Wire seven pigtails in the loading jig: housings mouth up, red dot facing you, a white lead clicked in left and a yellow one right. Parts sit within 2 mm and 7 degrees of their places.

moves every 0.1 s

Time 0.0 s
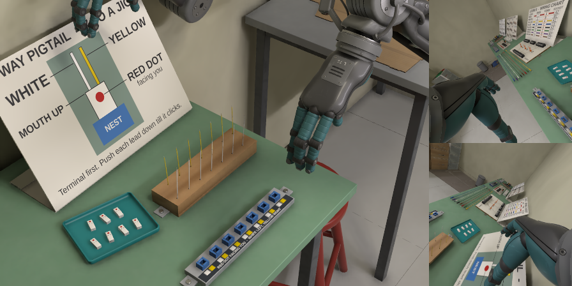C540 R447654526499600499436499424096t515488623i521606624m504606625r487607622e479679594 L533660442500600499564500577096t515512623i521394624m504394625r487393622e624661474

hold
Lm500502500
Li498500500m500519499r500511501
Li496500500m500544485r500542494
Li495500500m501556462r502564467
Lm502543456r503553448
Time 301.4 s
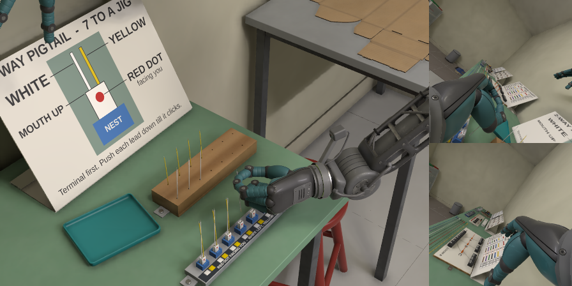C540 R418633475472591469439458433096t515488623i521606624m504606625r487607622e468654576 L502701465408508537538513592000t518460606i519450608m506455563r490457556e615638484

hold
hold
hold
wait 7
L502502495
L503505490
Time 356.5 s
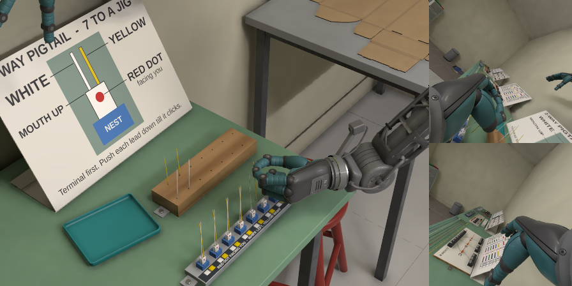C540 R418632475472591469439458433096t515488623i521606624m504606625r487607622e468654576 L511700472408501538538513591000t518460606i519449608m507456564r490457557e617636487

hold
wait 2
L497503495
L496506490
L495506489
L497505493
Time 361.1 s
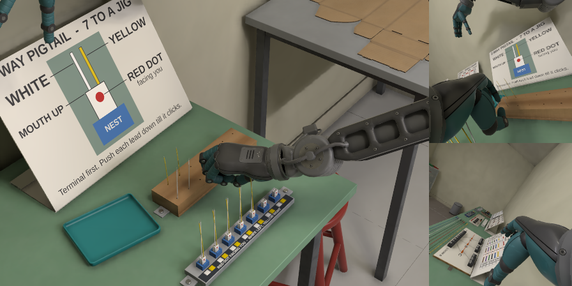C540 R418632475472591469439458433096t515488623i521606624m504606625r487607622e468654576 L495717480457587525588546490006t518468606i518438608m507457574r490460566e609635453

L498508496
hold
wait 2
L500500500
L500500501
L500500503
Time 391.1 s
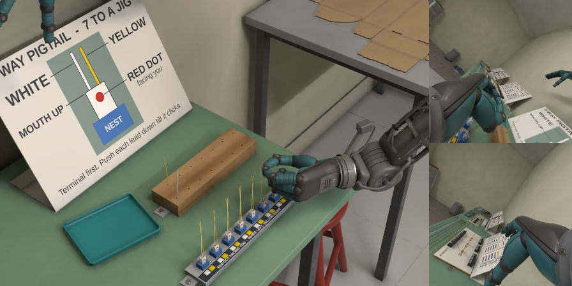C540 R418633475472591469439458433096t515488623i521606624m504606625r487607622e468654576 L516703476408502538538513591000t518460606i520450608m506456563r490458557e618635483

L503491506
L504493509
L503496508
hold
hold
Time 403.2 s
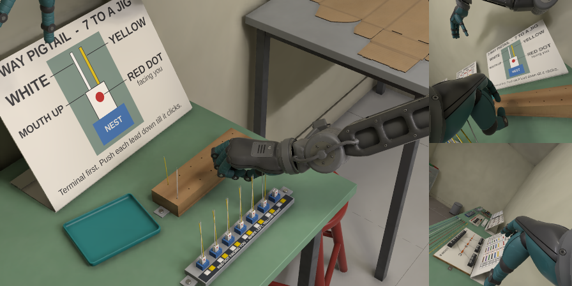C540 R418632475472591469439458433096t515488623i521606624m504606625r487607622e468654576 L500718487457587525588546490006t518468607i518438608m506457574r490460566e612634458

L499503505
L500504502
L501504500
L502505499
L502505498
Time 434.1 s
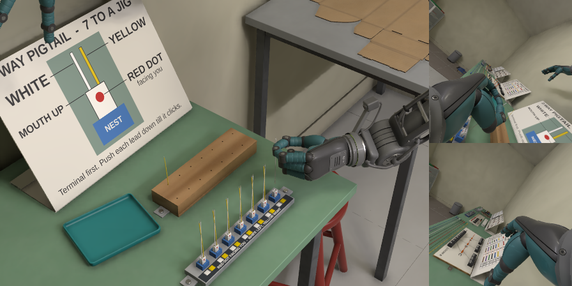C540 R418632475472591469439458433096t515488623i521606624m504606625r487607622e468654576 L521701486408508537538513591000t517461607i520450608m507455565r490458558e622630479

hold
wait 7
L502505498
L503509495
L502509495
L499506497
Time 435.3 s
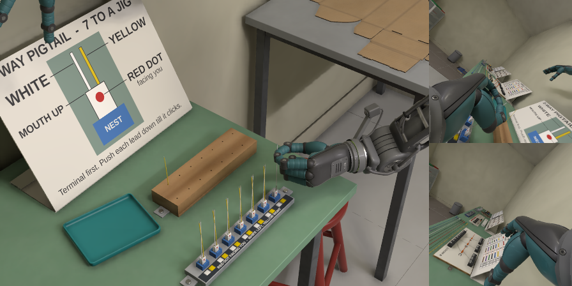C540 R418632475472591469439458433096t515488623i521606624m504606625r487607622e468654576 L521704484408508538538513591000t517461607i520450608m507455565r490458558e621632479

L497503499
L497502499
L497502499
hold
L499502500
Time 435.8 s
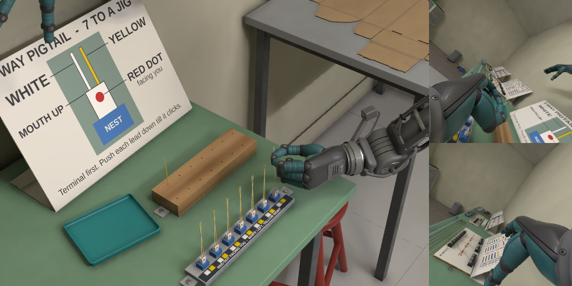C540 R418632475472591469439458433096t515488623i521606624m504606625r487607622e468654576 L520705484408508537538513591000t517461607i520450608m507455565r490458558e620633479

L500502500
L500502500t501495497m500500499r500500499
Li500505496m500500498
Lr500500498
hold
Lr500499499
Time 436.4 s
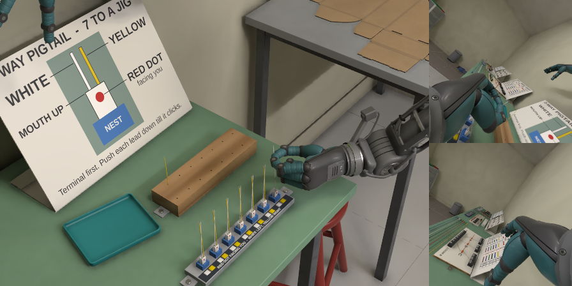C540 R418632475472591469439458433096t515488623i521606624m504606625r487607622e468654576 L520705484408508537538513591000t518460606i519450608m507455564r490457556e620633479

Lm500499499
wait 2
L501496500
L501492502
L501491505
L500493508
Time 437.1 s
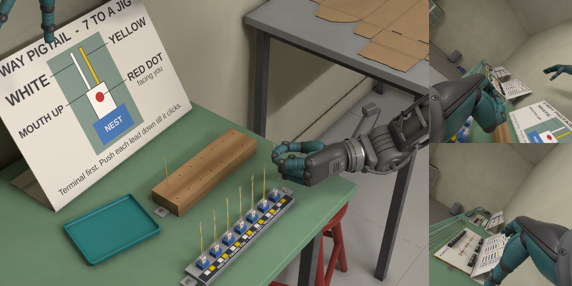C540 R418633475472591469439458433096t515488623i521606624m504606625r487607622e468654576 L520703485408508537538513591000t518460606i519450608m507454563r490457556e621632479

L500496507
hold
hold
hold
hold
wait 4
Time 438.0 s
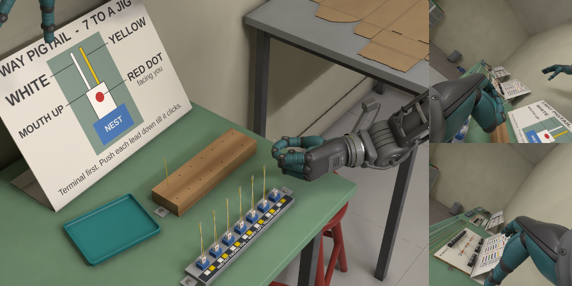C540 R418632475472591469439458433096t515488623i521606624m504606625r487607622e468654576 L520702487408508537538513591000t518460606i519450608m507454563r490457556e622631480

L500501499501500504500
L499502497502500507500t499495498
L499503497503500509500
L499502498502500508500
L500501499501500505500
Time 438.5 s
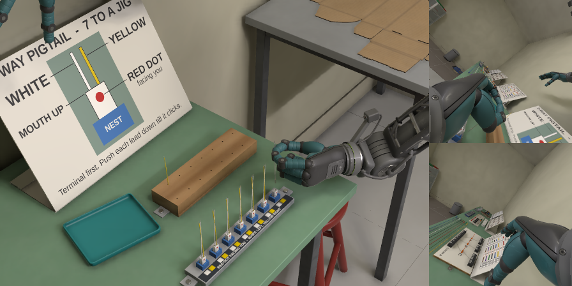C540 R418632475472591469439458433096t515488623i521606624m504606625r487607622e468654576 L520702486407496537537515592000t518460606i519450608m507454563r490457556e618635479

hold
hold
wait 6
L500501498
L500502496
L499502495
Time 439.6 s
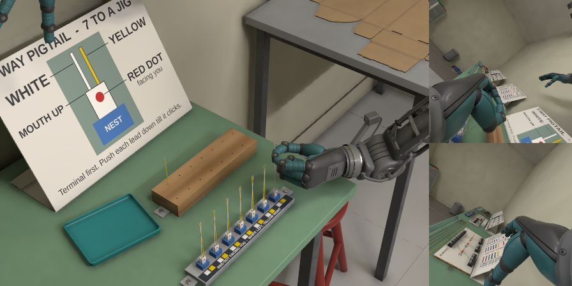C540 R418632475472591469439458433096t515488623i521606624m504606625r487607622e468654576 L520703485407496538537515592000t518460606i519450608m507454563r490457556e617636479

L499502495
L499502495
L500502496
L500501497
L500500499
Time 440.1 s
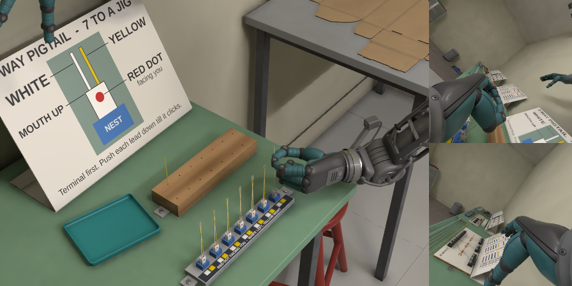C540 R418632475472591469439458433096t515488623i521606624m504606625r487607622e468654576 L520704483407495538537515592000t518460606i519450608m507454563r490457556e616637478

hold
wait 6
L500501500
L500502500
L500503500
L500503500
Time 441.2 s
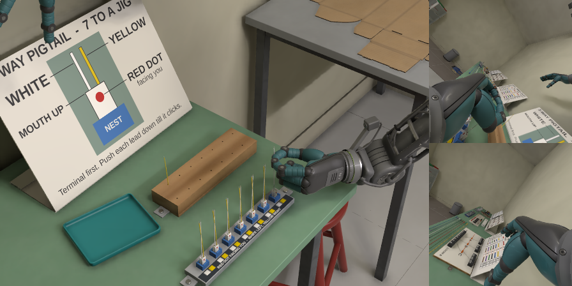C540 R418632475472591469439458433096t515488623i521606624m504606625r487607622e468654576 L520704483407495537537515592000t518460606i519450608m507454563r490457556e616637478

L500503500
hold
L500501500
hold
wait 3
L500502500
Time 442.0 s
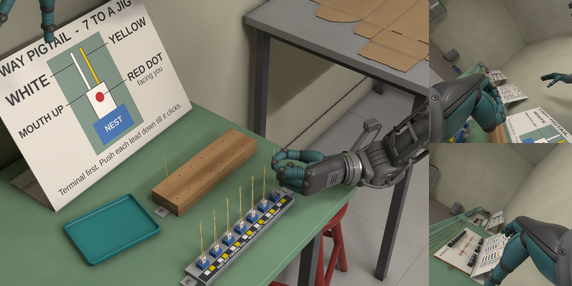C540 R418632475472591469439458433096t515488623i521606624m504606625r487607622e468654576 L520705483407496538537515592000t518460606i519450608m507454563r490457556e615637478

L500503500
L499504500
L499504500
hold
hold
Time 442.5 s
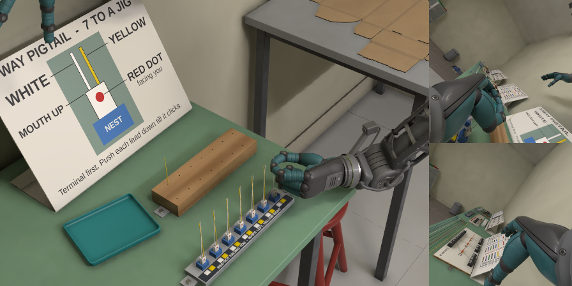C540 R418632475472591469439458433096t515488623i521606624m504606625r487607622e468654576 L520707483407496538537515592000t518460606i519450608m507454563r490457556e614638479

hold
hold
hold
Lt499498499i500503498
Lt500501500i500501500
Lt500502500i500498500
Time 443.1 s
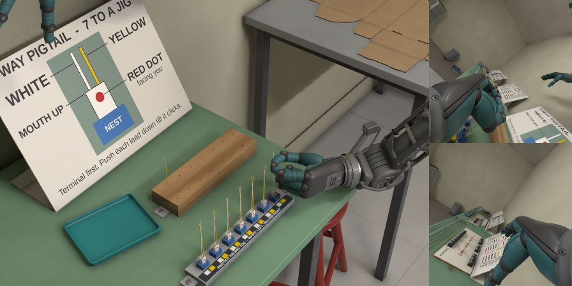C540 R418632475472591469439458433096t515488623i521606624m504606625r487607622e468654576 L520707483407496538537515592000t517461606i519450608m507454563r490457556e614638479

Lt500505500i499495500
Lt500510500i498488500m500500502r500501502
Lt500506500i499490500m500502507r500502506
Lm500501506r500503507
Lm499500506r500502507
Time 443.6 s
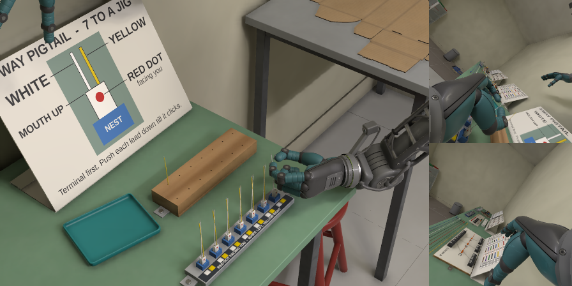C540 R418632475472591469439458433096t515488623i521606624m504606625r487607622e468654576 L520707483407496538537515592006t517468606i518438608m507456569r490459562e614638479

Lm499500505
Lm500501505
L505500499m500500502r500500501
L513500497500499500500m500500502r500500501
L516500498500495499500
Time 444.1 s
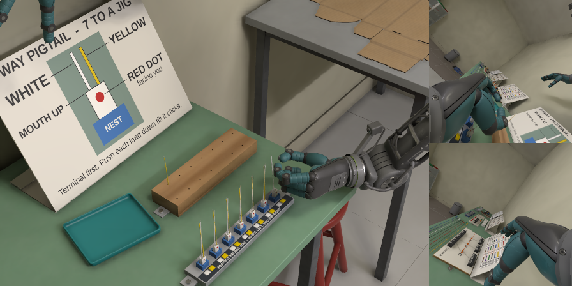C540 R418632475472591469439458433096t515488623i521606624m504606625r487607622e468654576 L523707482407496537536515592006t517468606i518438608m506456574r490460566e615638479

L512501504500489498500
L505500510501484497500
L501500513501482497500
L497500519500484497500
L492501531500490499500
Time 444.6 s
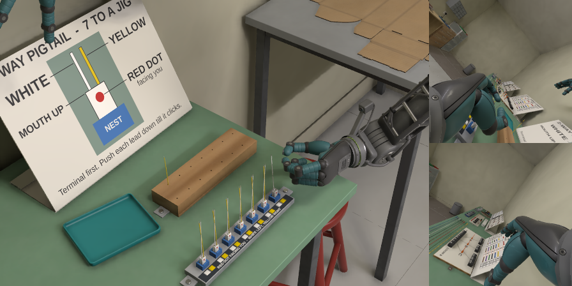C540 R418633475472591469439458433096t515488623i521606624m504606625r487607622e468654576 L524707487401500512511513598006t517468606i518438608m506456574r490460566e616636492

L483502539
L474503539
L463503529
L455503518
L451503505
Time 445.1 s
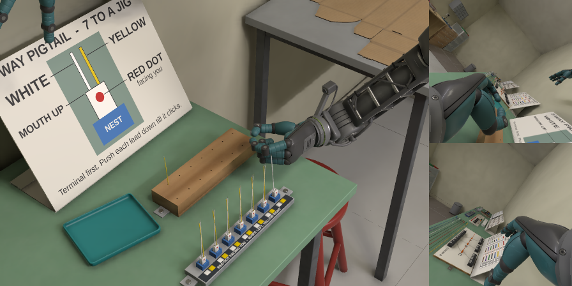C540 R418632475472591469439458433096t515488623i521606624m504606625r487607622e468654576 L508709502400499510510513599006t517468606i518438608m506456574r490460566e605642504

L450503494
L452503484
L454503475500500499500
L456503470
L459503469
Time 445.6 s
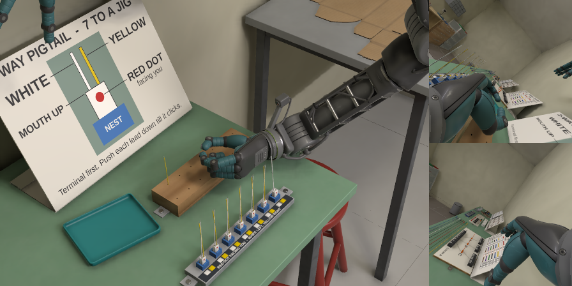C540 R418632475472591469439458433096t515488623i521606624m504606625r487607622e468654576 L484710492400500510510513599006t517468606i518438608m506456574r490460566e591649503

L464502476
L472501486
L477501494
L480501499
L484500500
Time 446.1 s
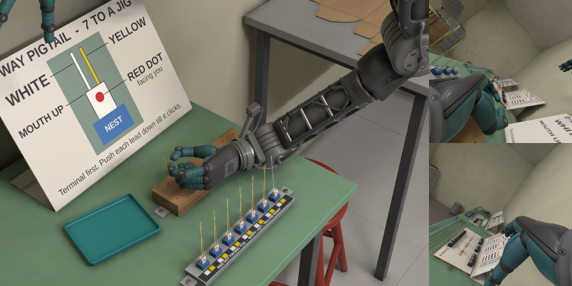C540 R418632475472591469439458433096t515488623i521606624m504606625r487607622e468654576 L470711487400500510510513599006t517468606i518438608m506456574r490460566e581653500

hold
L499500501
hold
hold
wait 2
L500500500t500495500i500505500
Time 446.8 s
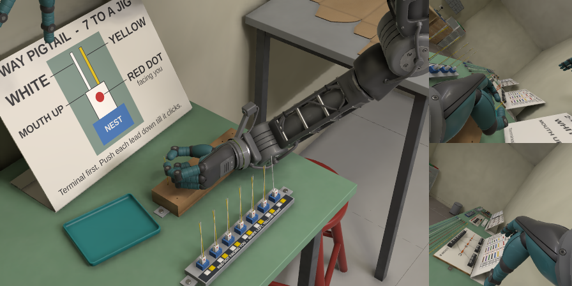C540 R418632475472591469439458433096t515488623i521606624m504606625r487607622e468654576 L469711488400500510510513599006t517468606i518438608m506456574r490460566e580653501

L499500501
Li500505500
Li501505500
Li501505500
Lt500499500i501505500
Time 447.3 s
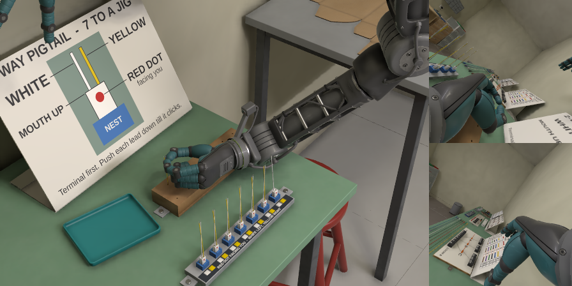C540 R418632475472591469439458433096t515488623i521606624m504606625r487607622e468654576 L469711488400500510510513599000t517463606i519446608m506456574r490460566e579653501

Lt500501499i500502499
Lt500498498i500504497m500500498r500500498
Lt501496498i501505497m500500497r500500497
Lm500500497
Lm500500497r500500497
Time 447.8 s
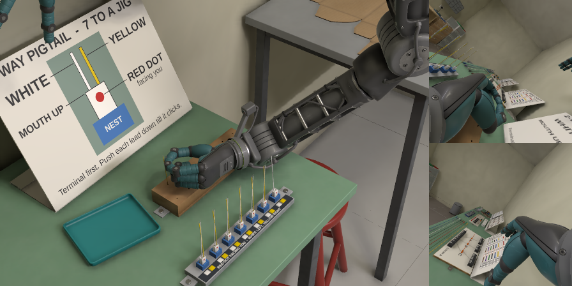C540 R418632475472591469439458433096t515488623i521606624m504606625r487607622e468654576 L469711488400500510510513599000t518461605i520450607m506456571r490460563e579653501

Lt500497499i500503499m500500497r500500497
Lm500500497
Lt500496499m500500497r500500497
Li501504498m500500497
L500497500m500500497r500499497
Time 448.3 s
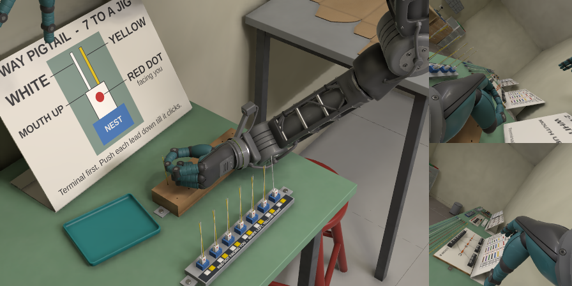C540 R418632475472591469439458433096t515488623i521606624m504606625r487607622e468654576 L469711488400500510510513599000t517461606i520450607m506456567r490460559e579653501

L500491499t501496498m500500497
L501484499m500500497r500499498
L501479499m500499498r500499499
L502479500t500496498m500499498r500499499
L505483499r500499499
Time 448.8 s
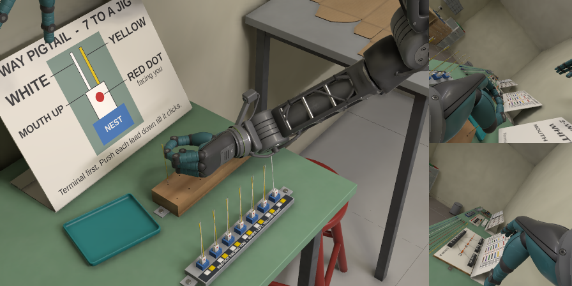C540 R418632475472591469439458433096t515488623i521606624m504606625r487607622e468654576 L469702488400500510510513599000t518461606i520450607m506455563r490458556e586651502

L512489501r500499499
L522494506
L531498514
L537500521
L540500524
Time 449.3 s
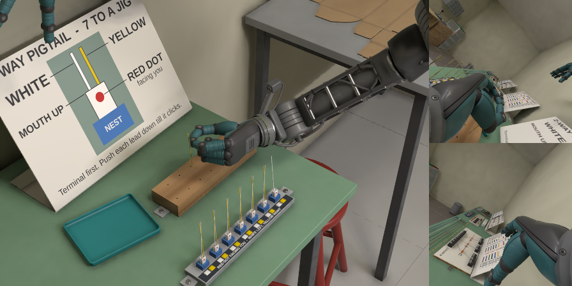C540 R418633475472591469439458433096t515488623i521606624m504606625r487607622e468654576 L483700493400501510510513599000t518461606i520450607m506455562r490457556e596647504

L541499525
L542500523500502501500
L543500519500504500500
L545500511499507500500
L546500503499510500500
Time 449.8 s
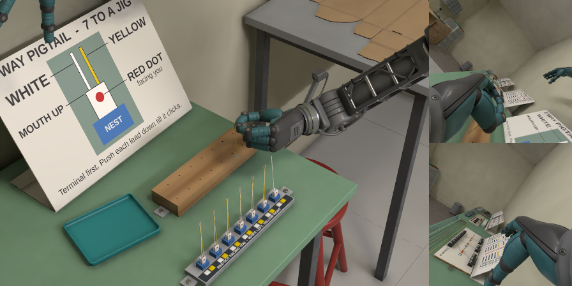C540 R418633475472591469439458433096t515488623i521606624m504606625r487607622e468654576 L506700502401501517517513598000t518461606i520450607m506455562r490457556e609639503

L545500492500511500500
L543500482500511500500
L537500473500511500500
L528500465500511500500
L515500465500509500500
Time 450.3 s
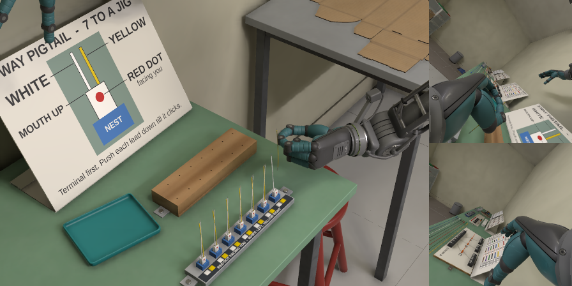C540 R418633475472591469439458433096t515488623i521606624m504606625r487607622e468654576 L524700491407501536535513593000t518461606i520450607m506455562r490457556e622631484

L500501474499505500500
L492502487500502500500
L493501496
hold
hold
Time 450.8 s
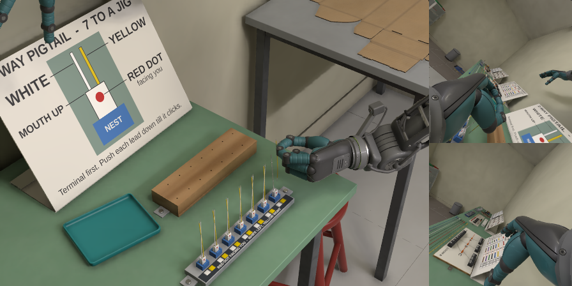C540 R418633475472591469439458433096t515488623i521606624m504606625r487607622e468654576 L522700486408502539538513591000t518461606i520450607m506455562r490457556e622631478

L500500500
hold
hold
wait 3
L500502498
L499503496
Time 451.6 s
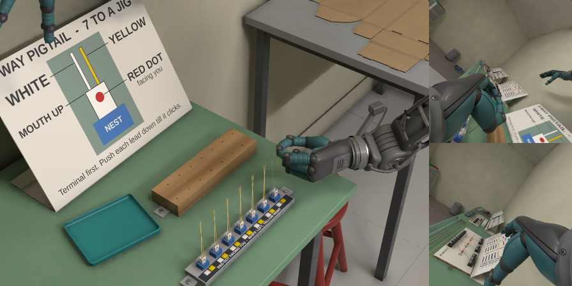C540 R418632475472591469439458433096t515488623i521606624m504606625r487607622e468654576 L522700485408502538538513591000t518461606i520450607m506455562r490457556e621631478

L498503495
L498503496
L499503496
L499503496
hold
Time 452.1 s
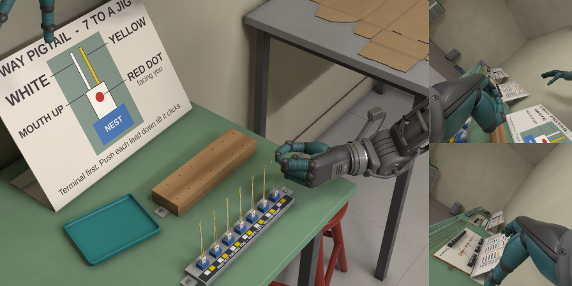C540 R418632475472591469439458433096t515488623i521606624m504606625r487607622e468654576 L522702483408502538538513591000t518461606i520450607m506455562r490457556e620633477

L500501499
hold
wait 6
L500501500
L500502500
L500503500
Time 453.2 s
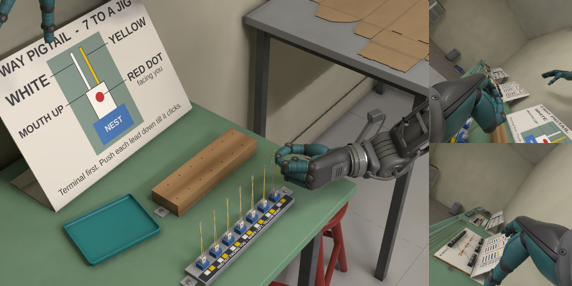C540 R418632475472591469439458433096t515488623i521606624m504606625r487607622e468654576 L522703483408502538538513591000t518461606i520450607m506455562r490457556e620633477

L500503500
L500503500
L500502500
hold
L500501500
hold
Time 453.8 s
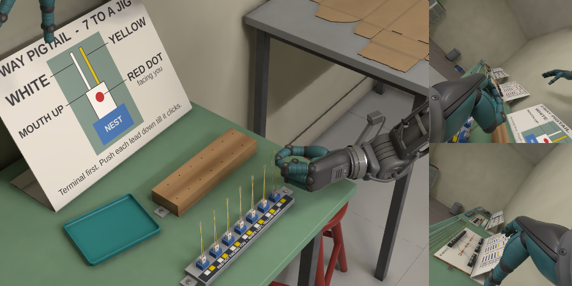C540 R418632475472591469439458433096t515488623i521606624m504606625r487607622e468654576 L522704483408502538538513591000t518461606i520450607m506455562r490457556e619634477

hold
hold
L500502500t500498499i500502499
L500505500t500499500i500501500
Lt500502500i500498500
L501501500t500505500i500496500
